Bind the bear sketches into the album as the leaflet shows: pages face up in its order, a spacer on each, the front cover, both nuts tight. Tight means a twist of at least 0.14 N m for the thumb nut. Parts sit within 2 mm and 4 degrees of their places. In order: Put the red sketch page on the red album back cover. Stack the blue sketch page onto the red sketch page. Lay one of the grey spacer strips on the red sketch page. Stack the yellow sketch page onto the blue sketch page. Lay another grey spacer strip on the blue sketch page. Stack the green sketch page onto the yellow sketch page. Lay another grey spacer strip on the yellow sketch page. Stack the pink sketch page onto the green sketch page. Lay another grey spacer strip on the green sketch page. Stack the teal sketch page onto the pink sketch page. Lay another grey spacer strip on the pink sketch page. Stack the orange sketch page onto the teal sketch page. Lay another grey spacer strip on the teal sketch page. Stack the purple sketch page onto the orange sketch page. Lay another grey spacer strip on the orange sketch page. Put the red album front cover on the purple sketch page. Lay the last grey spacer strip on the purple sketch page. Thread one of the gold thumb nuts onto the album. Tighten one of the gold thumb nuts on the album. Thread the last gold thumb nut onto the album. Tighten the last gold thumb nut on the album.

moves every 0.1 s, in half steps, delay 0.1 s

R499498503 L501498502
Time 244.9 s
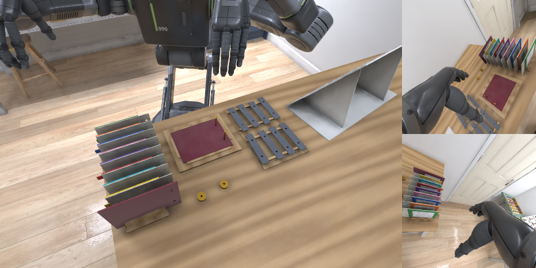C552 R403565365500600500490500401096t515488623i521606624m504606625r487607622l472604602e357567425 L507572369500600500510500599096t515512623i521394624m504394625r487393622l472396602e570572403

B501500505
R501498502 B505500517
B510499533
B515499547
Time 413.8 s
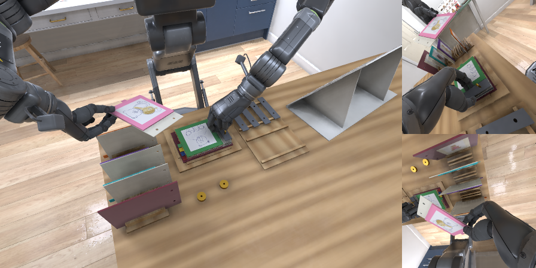C552 R441593342550534580482594471000t516540624i525554625m507554625r490543556l478542551e382550380 L511631364496600499592504538021t515472624i524436625m506436625r490459559l479462555e582560430

Lt500501500i500498500m500498500l500499500
Lt500502500i500497500m500497500
L502492503t500502500i500497500m500497500
L500466504t500508500i500492500m500492500r500500502l501500502e505474497
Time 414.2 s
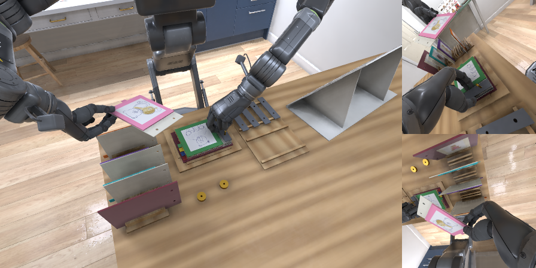C552 R441593342550534580482594471000t516540624i525554625m507554625r490543556l478542551e382550380 L511630364496600499592504538026t515474624i524433625m506433625r490459559l479462555e582560430

R505498504 L499434503498496501500t500509500i500491500m500491500r500501504l500500503
R524498511 L495404503495482508500r500501504
R548502520 L488388507492466514500t500504500r500500504l500499503
R567502524 L482382509489458521500r500500502l500500501
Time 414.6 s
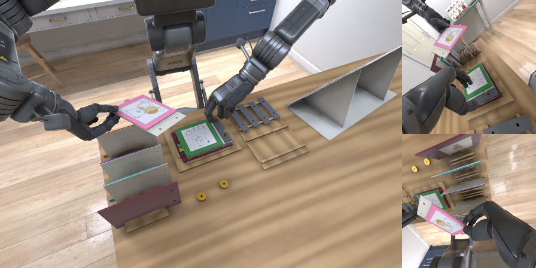C552 R446593344550534580482594471000t516540624i525554625m507554625r490543556l478542551e384551380 L510612364491599494586510550044t515482624i524424625m506424625r490460564l479461558e587549433

R576504528 L478384509489454524500r500500502l500500501
R576504528 L460410499489456521500e509484511
R574504527 L438438487489458521500e487538487
R564504524 L431462477491462520500r500500501e473558472
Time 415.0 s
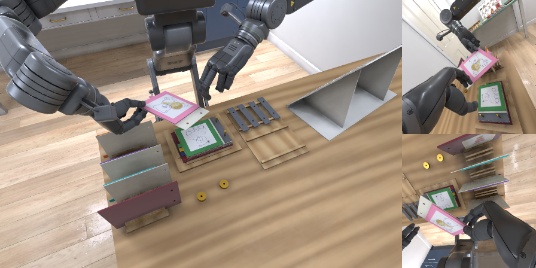C552 R462594349550534580482594471000t516540624i525554625m507554625r490543556l478542551e389553378 L501593363480596481564527572045t515483624i524424625m506424625r490460565l478461559e589546435

R552504519 L436478476492470514500
R532498513 L453490482494482509500
R515498509 L477498493496492505500
hold
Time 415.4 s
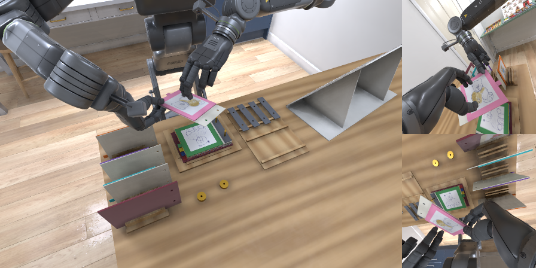C552 R469595352550534580482594471000t516540624i525554625m507554625r490543556l478542551e393553376 L490590359476594475550534580045t515483624i524424625m506424625r490460566l478461559e583554430

hold
L502498503500500500500
hold
hold
R498498501
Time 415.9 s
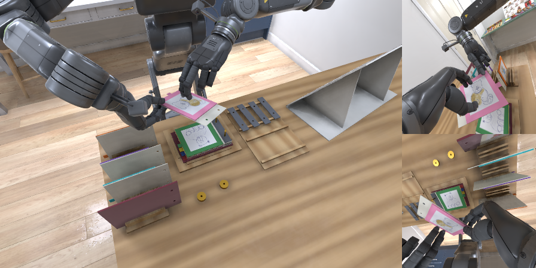C552 R469595352550534580482594471000t516540624i525554625m507554625r490543556l478542551e393553376 L491590359476594474550535580045t515483624i524424625m506424625r490460566l478461559e583554430

R498498501 L500500504
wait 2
L501498502
Li500499500
Lt500506501i500491500m500496500r500500501
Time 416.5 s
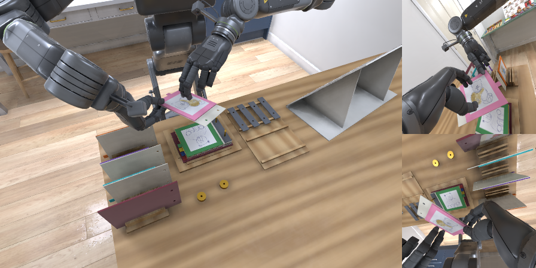C552 R469595351550534580482594471000t516540624i525554625m507554625r490543556l478542551e393553376 L491590359476594474550535580045t515483624i524423625m506424625r490460566l478461559e583554430

Lt499523500i500473496m500482499r499500512l501501504
Rt504524489i496487495 Lt499539492i498458488m499467494r497477541l499493530
Lt498541484i497461484m498456485r496435545l494459545
Lt499529483m498469487r497415521l489421523
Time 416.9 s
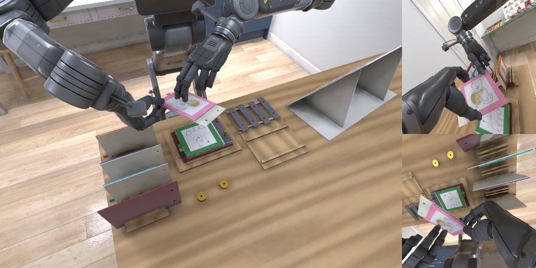C552 R469595351550534580482594471000t516540624i525554626m507554625r490543556l478542551e393553376 L491590359476594474550535580096t514522618i522381615m505389619r487435610l477452593e583554430

Li499489492r500435495l490427494
Lt502505494m499492495l497458479
Lr501491495l502489490
L500500500502500499500t501498503i500503503m500502503r500502502l504501501
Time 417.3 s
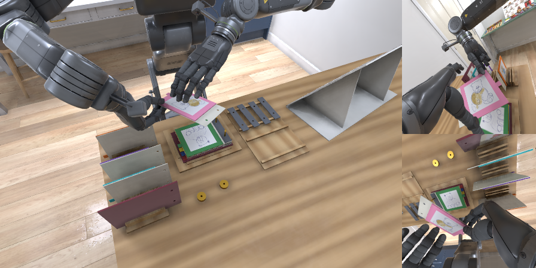C552 R469595351550534580482594471000t516540624i525554626m507554625r490543556l478542551e393553376 L491590359476594474550535580096t515536606i521370607m504370609r487370605l469378587e583554430

L496514493503500498500t500491508i500509508m500510509r500509508l503505505
L493528485508498497500t500492508i500503503m500502501r500505505l501501501
L490534485508498497500t500496502i500503501m500501499r500505504l500502502
L493532488t501500500i500505503m500505503r500504502l500502503
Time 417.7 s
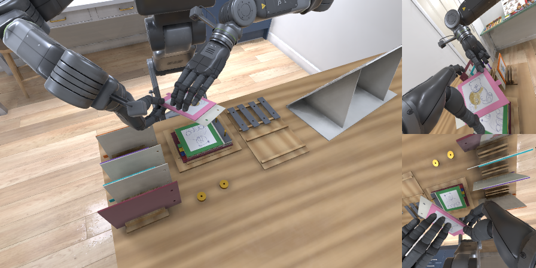C552 R469595351550534580482594471000t516540624i525554626m507554625r490543556l478542551e393553377 L489596356478595479550530582096t515528614i521376612m504375612r487377612l471382591e580555427

L494530494502500499500t500499500i500505504m500504504r500504503
L495526496m500504504
L497514499t500498501i500502502m500502502
Lt500498501
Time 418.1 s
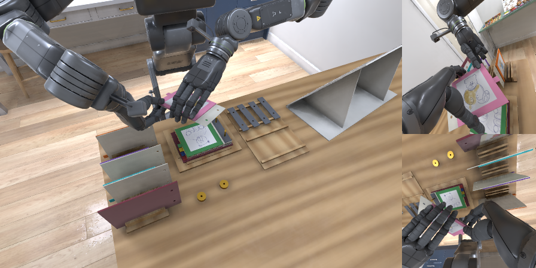C552 R469595351550534580482594471000t516540624i525554626m507554625r490543556l478542551e393553377 L488601355478595479550529582096t515527614i521381616m504380618r487381614l472385595e578558426

L499498503t500498502l500499499
Lt500499500i500502501m500502500
Lt500499501i500501500m500501500
hold
Lm500499500
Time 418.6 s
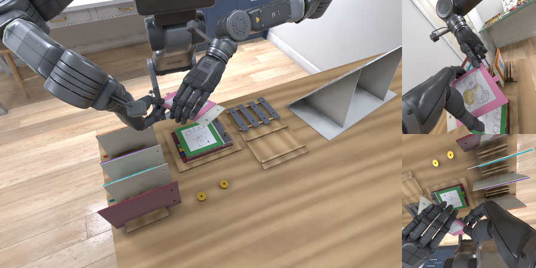C552 R469595351550534580482594471000t516540624i525554626m507554625r490543556l478542551e393553377 L488601355478595479550529582096t515524616i521383617m504382618r487381614l472386595e578559426

L499496503i500499500
hold
L501496502
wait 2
Lt500494503i500506504m500506504r500507504l500505504
Lt500489506i500511507m500511507r500511507
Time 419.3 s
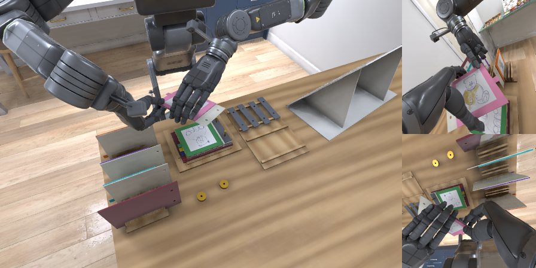C552 R469595351550534580482594471000t516540624i525554626m507554625r490543556l478542551e393553377 L488601355478595479550529582096t515524617i521382617m504382618r487381615l472386595e578558426

Lt500497502i500502501m500501500r500506503
Lt500494501i500502500m500499498r500503501l500502501
Rt503524489i495486494m499491496 Lt500491502i500505501m500499498
Li500504500m500501500
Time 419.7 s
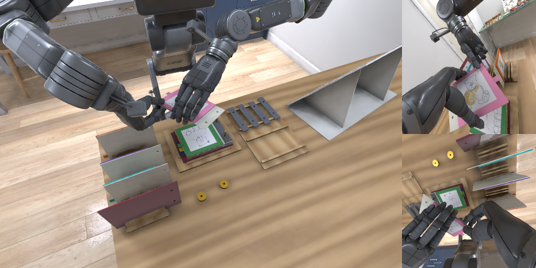C552 R469595351550534580482594471000t517540624i525554626m507553624r490543556l478542551e393553377 L488601355478595479550529582096t515519619i521387621m504386620r487390619l473394601e578558426

Lt500489504i500507502m500504502r500503502l499501501
L500498504i500508502r500501500
Lt501491503r500503501
L502498503
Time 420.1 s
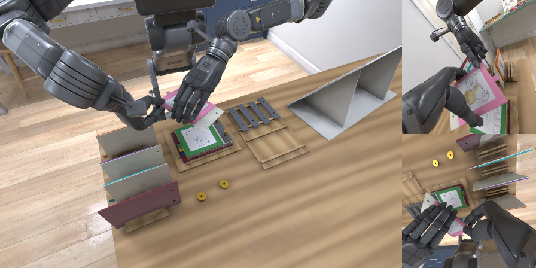C552 R469595351550534580482594471000t516540624i522555626m507553625r490543556l478542551e393553377 L488601355478595479550529582096t515516621i521389621m504389622r487389619l472396602e578559426

Lr500502501
Lt499492502
hold
Lt499494502i500505502m500494499r500504501
Rt502524489i498485493
Lm500494498r500503501
Lt500492502m500495498
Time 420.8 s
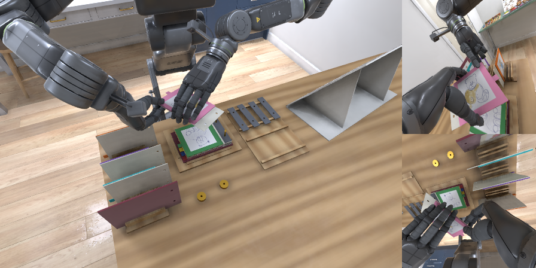C552 R469595351550534580482594471000t516540624i524555626m507553625r490543556l478542551e393553377 L488601355478595479550529582096t515517621i521388621m504383621r487389619l472396602e578559426

hold
Lm500498500
hold
hold
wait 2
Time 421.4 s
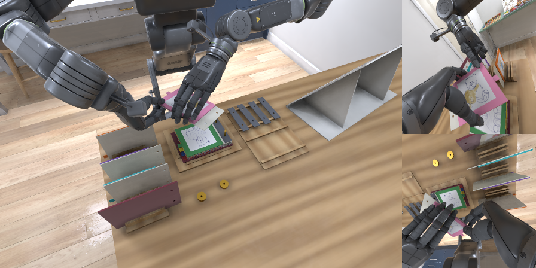C552 R469595351550534580482594471000t516540624i524554625m507553625r490543556l478542551e393553377 L488601355478595479550529582096t515516621i521388621m504379620r487389619l472396602e578559426

Lt500496501i500503501r500501500
Lt500501500i500501500r500500501
Lt500501499i500499499m500499499r500499499l500499499
Lt500501499i500498499m500498498r500498499l500498499
L499496503t500502499i500497499m500497498r500497498l500496497
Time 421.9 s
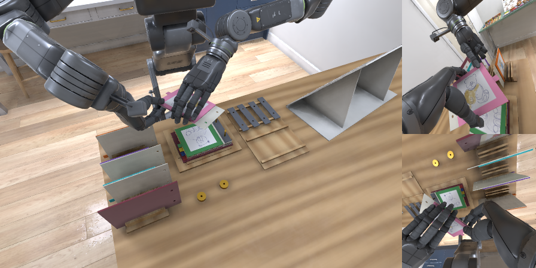C552 R469595351550534580482594471000t516540624i524554625m507554625r490543556l478542551e393553376 L488601355478595479550529582096t515518619i521386620m504378619r487388619l472396603e578559426

L500494504t500503498i500497498m500497497r500497498l499494496
L504482507t503509495i500493494m500495494r500492494l500488491
Rt501524489i496487494 L508468509t501511494i500492493m500497495r500492494
L511460510t498508495m500499497r500491494
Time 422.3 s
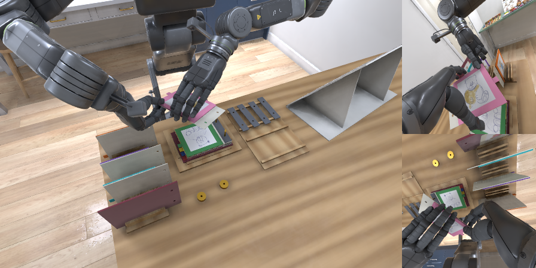C552 R469595351550534580482594471000t516540624i524554625m507554625r490543556l478542551e393553376 L489598356478595479550529582096t517527615i521379614m504374613r487380613l472386595e579557427

L511460510t498504497m500501500l499495496e511468503
L509460511m500502501l499496496
L508464509l499496496
L504478507m500501500
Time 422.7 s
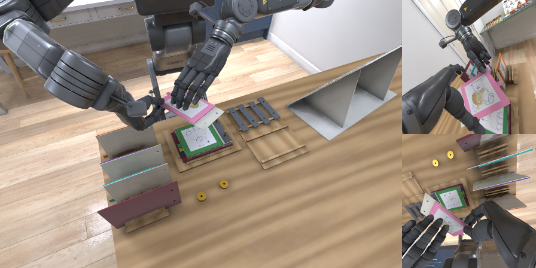C552 R469595351550534580482594471000t515540624i522555625m507554625r490543556l478542551e393554376 L491590357478595479550529582096t515531612i521377612m504375614r487375610l471380590e582551427

hold
L502498503
hold
L501500502t500498501i500501501m500502501r500502501l501502502
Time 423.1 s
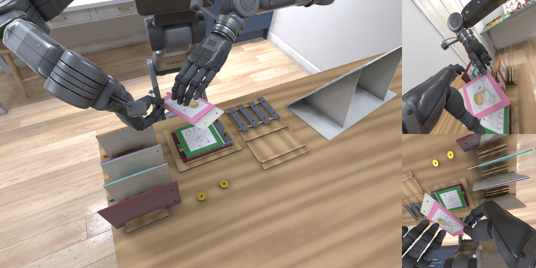C552 R469595351550534580482594471000t515540624i522555625m507554625r490543556l478542551e393554376 L491589358478595479550529582096t515531612i521377612m504376613r487375610l471379589e582551428

L495518496503504505500t500497501i500499500m500501500
L492536491505506508500t500494504i500501501m500501501
L492542491505504508500t500501500i500499500m500499500
L492540491504502507500t500499501i500502501m500500501
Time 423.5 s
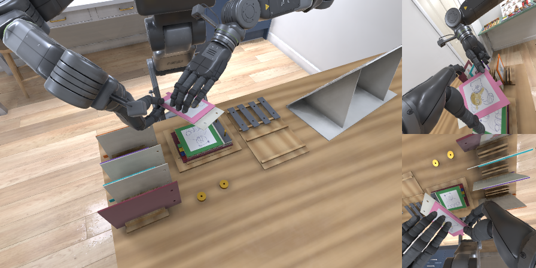C552 R469595351550534580482594471000t515540624i522555625m507554625r490543556l478542551e393554376 L489596356474595483551529581096t515527615i521377613m504377614r487377611l471381591e581554427

L491536494502502503500t500495502i500504502m500502501
L491528496501502502500t500501499i500501501m500501500
L496516500m500501500
L499504503i500499500
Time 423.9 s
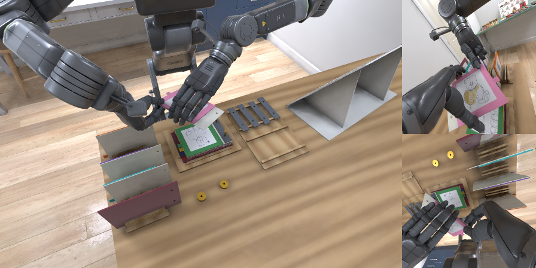C552 R469595351550534580482594471000t515540624i522555625m507554625r490543556l478542551e393554376 L488602355472595485551528581096t515527614i521378614m504378614r487377611l471381591e579558426

Lt500501499
Rt501523490m499491495
Lt500497502i500504503m500501502r500503502l500502502
Lt501494504i500509506m500507506r500508506l501507506
Lt500488507i500513508m500511508r500512508l500511509
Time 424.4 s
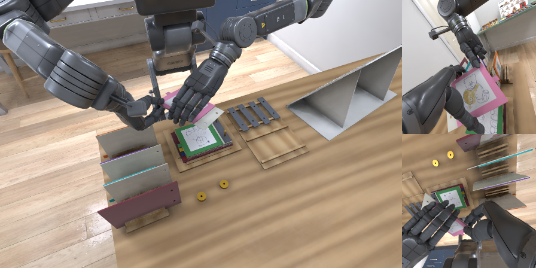C552 R469595351550534580482594471000t515540624i522555625m507553624r490543556l478542551e393554376 L488602355472595485551528581096t515527614i521380616m504379616r487379612l471383592e579558426

Li500511507m500513508r500512507l500510508
Lt500494503i500506503m500506503r500505503l500505504
Lt500504497i500504501m500500499r500505503l500504503
Lt500502498i500506502m500499499r500504502l500504502
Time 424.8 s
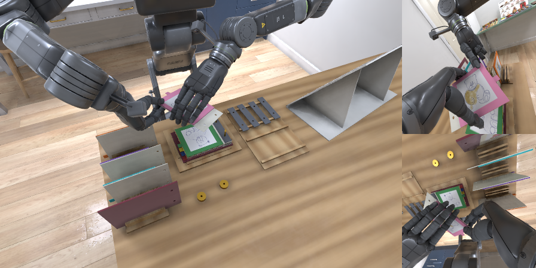C552 R469595351550534580482594471000t515540624i522555625m507553624r490543556l478542551e393554376 L488602355472595485551528581096t515519619i521388621m504391624r487390620l472393601e579558426

Lt500497500i500506502m500501500
Lt500494502i500506502
Li500506502m500502500
Lt500495502i500508503m500503501r500502500l500500501
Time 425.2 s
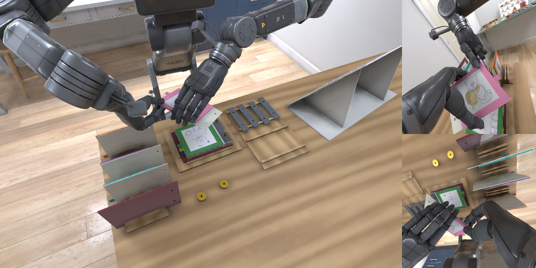C552 R469595351550534580482594471000t515540624i522555625m507553624r490543556l478542551e393554376 L488602355472595485551528581096t515519618i521391622m504391623r487394622l472397603e579558426

Lr500503500
Lt500495502i500509504m500502501r500502500l500501501
hold
hold
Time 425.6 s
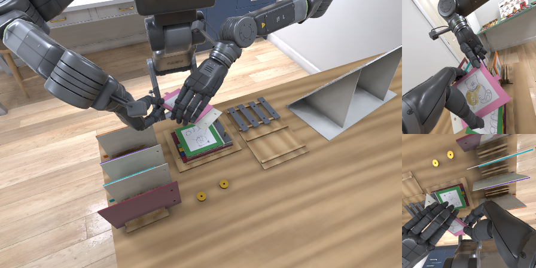C552 R469595351550534580482594471000t515540624i522555625m507553624r490543556l478542551e393554376 L488602355472595485551528581096t516519619i521389622m504394624r487395621l472397603e579558426

Lt498495501m500496499r500502501
L500500504i500506502m500495499
hold
Lm500497500
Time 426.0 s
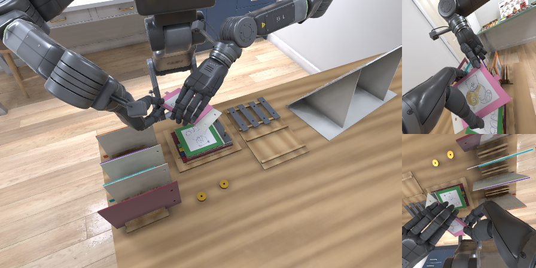C552 R469595352550534580482594471000t515540624i522555625m507553624r490543556l478542551e393554376 L488602355471595485551529581096t516519619i521389622m504390623r487395622l472398604e579558427

Lt499495502
Rt500523490 Lm500498500
Lt499494502i500504502m500498500r500501500
hold
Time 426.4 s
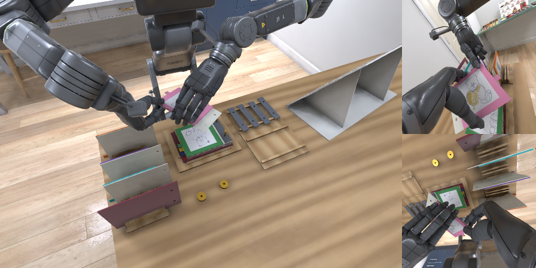C552 R469596352550534580482594471000t515540624i522555625m507553624r490543556l478542551e393554376 L488602355471595485551529581096t516520619i521389622m504387623r487395622l472398604e579558427

hold
L501498502t499498501i500503501r500501500
Lt500501500i500501500m500501500
Lt500502499i500499500m500500499r500500501l500499500
Lt500502498m500498498r500498500l500498499
